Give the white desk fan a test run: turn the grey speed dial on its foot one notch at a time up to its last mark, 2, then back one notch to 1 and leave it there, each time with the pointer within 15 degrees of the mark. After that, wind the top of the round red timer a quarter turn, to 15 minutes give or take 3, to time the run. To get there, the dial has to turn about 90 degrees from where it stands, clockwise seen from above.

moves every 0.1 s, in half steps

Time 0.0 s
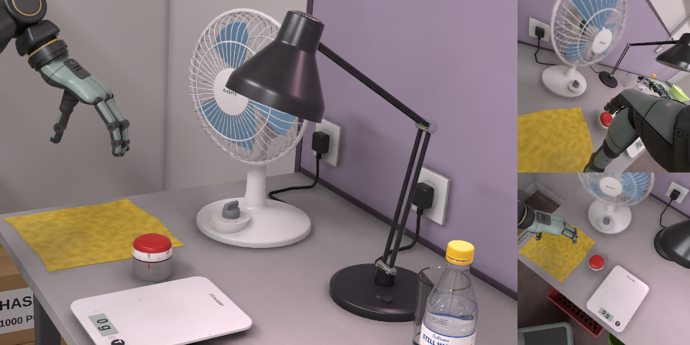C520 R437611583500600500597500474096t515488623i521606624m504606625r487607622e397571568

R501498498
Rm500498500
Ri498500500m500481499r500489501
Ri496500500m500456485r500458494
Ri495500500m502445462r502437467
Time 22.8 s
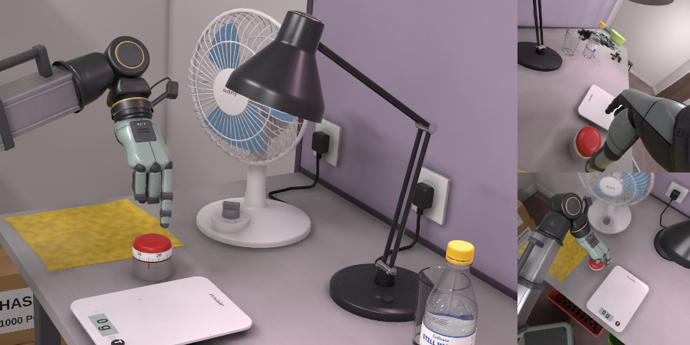C520 R466628561501600500543500410062t515494624i515599625m506543573r490541565e432583568

R501466498
hold
hold
hold
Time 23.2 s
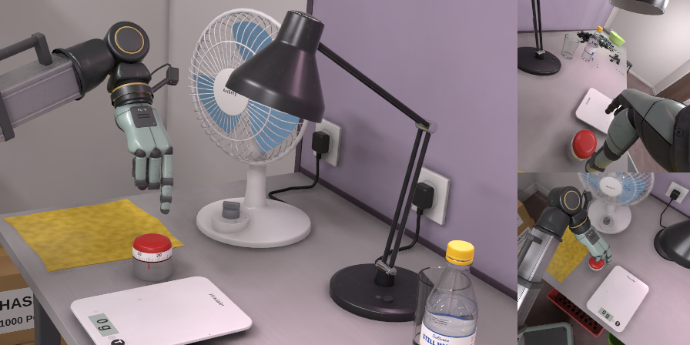C520 R466624561500600500543499410062t515495624i515600625m506543574r490540566e432580568

hold
hold
hold
R502500496
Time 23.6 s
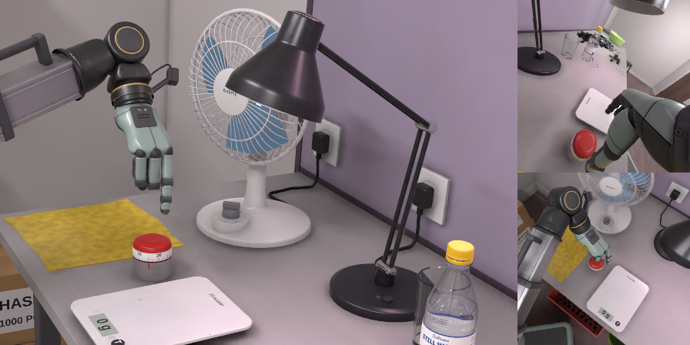C520 R466624561500600500543499410062t515495624i515600625m506543574r490540566e432580568

hold
hold
hold
hold
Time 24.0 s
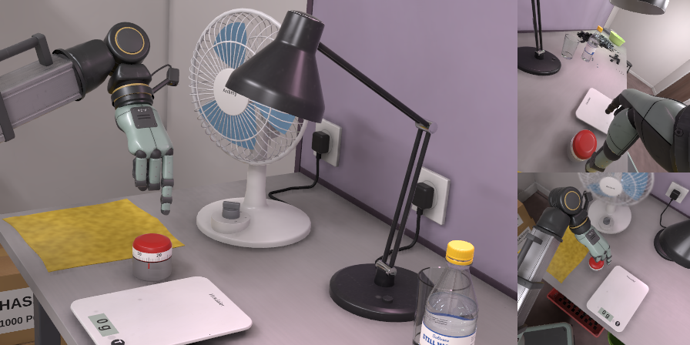C520 R466624560500600500543499410062t515495624i515600625m506543574r490540566e433580568

hold
hold
hold
hold
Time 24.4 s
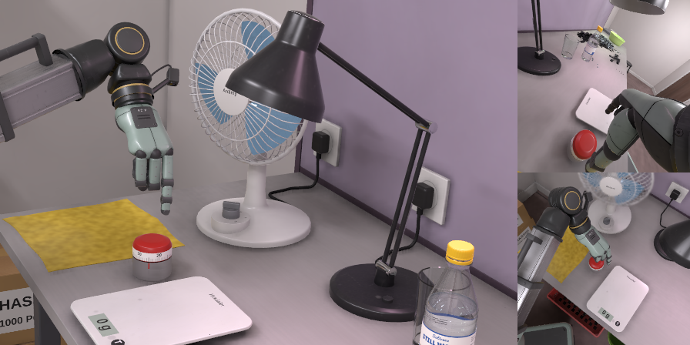C520 R466624560500600500543499410062t515495624i515600625m506543574r490540566e433580568

hold
hold
hold
hold
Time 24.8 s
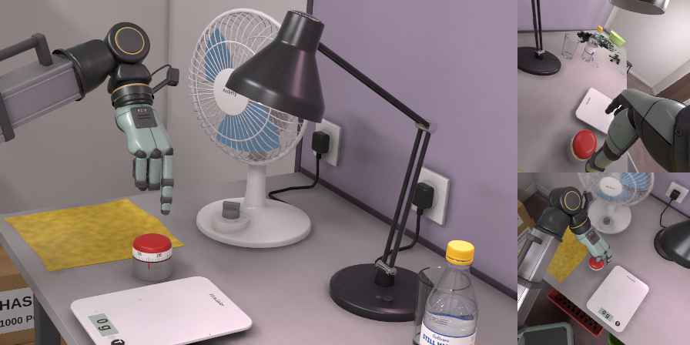C520 R466624560500600500543499410062t515495624i515600625m506543574r490540566e433580568

hold
hold
hold
hold
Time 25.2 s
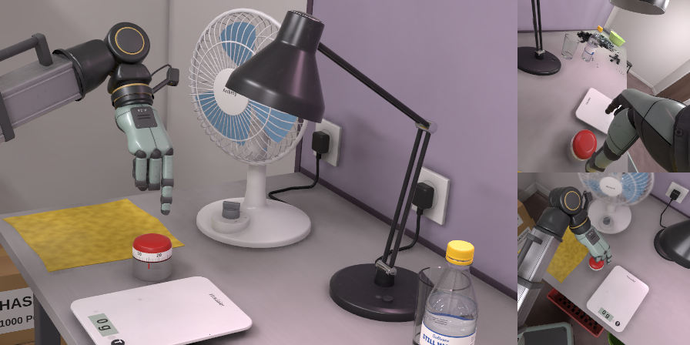C520 R466624560500600500543499410062t515495624i515600625m506543574r490540566e433580568

hold
hold
hold
hold
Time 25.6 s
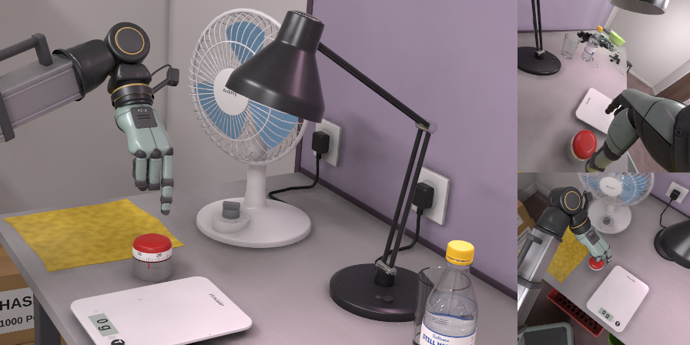C520 R466624560500600500543499410062t515495624i515600625m506543574r490540566e433580568

done
